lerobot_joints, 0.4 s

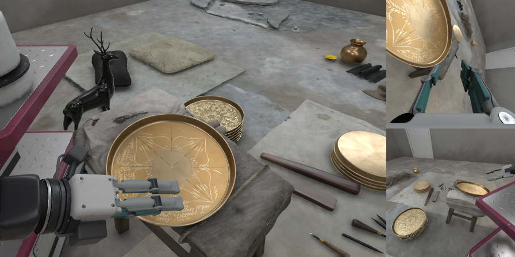R joints 68 59 4 137 -84 -56 97, 681 -170 432, 75 40 -52, 62 -16 77, 46. Torso joints 34. Camera 720 -449 799, 4 78 -62, 100 -4 1
{"j1.pos": 68.5, "j2.pos": 58.7, "j3.pos": 3.7, "j4.pos": 137.0, "j5.pos": -83.9, "j6.pos": -55.7, "j7.pos": 96.9, "grip.pos": 38, "t1.pos": 34.2}

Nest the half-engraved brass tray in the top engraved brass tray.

{"j1.pos": 71.6, "j2.pos": 63.0, "j3.pos": -4.2, "j4.pos": 126.4, "j5.pos": -118.4, "j6.pos": -64.7, "j7.pos": 96.4, "grip.pos": 38, "t1.pos": 33.7}
